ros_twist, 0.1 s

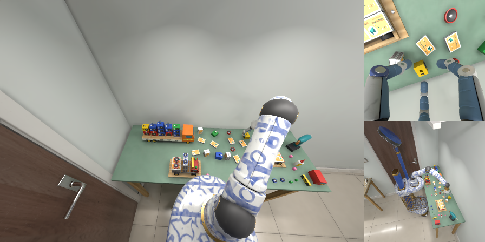R 541 -292 95, 10 7 -99, 75 65 12, 60, tips 0 -38 146, 33 18 146, -33 18 146. Base. Camera 18 156 799, 66 4 -75, 6 -100 0

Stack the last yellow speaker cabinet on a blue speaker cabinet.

twist: {linear: {x: 0.020, y: -0.013, z: 0.005}, angular: {x: -0.17, y: 0.10, z: 1.43}}
gripper: {position: 0.061}
thumb: {thumb_x: 0.000, thumb_y: 0.000, thumb_z: 0.000}
index: {index_x: 0.000, index_y: 0.000, index_z: 0.000}
middle: {middle_x: 0.000, middle_y: 0.000, middle_z: 0.000}
cmd_vel: {linear: {x: 0.000, y: 0.000}, angular: {z: 0.00}}
